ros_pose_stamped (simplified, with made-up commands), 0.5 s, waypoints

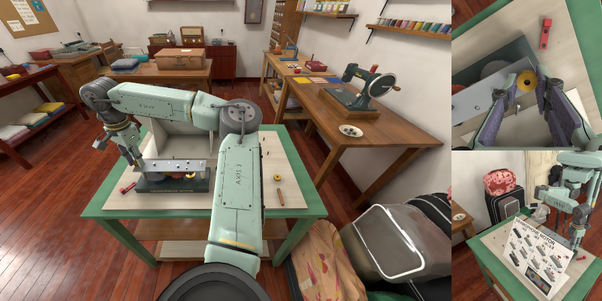R 696 234 897, 0 1 -100, 60 80 1, 26. Camera 239 -14 1316, 73 -12 -67, -16 -99 0
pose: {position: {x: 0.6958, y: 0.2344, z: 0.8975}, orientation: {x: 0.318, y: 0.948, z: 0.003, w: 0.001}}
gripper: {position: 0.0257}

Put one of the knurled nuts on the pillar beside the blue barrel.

pose: {position: {x: 0.6957, y: 0.2365, z: 0.8974}, orientation: {x: 0.758, y: 0.653, z: 0.006, w: -0.005}}
gripper: {position: 0.0175}
